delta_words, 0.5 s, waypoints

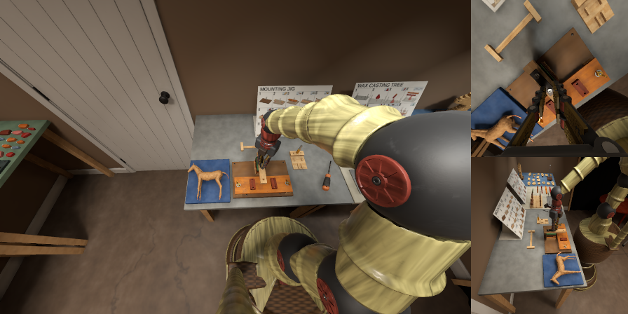R 132 671 378, 0 100 -1, 81 -1 -59, 16. Base. Head 0 58. Camera 805, 0 85 52, 100 0 0

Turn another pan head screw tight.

R down 1 ccw 29 close 9 B500500500
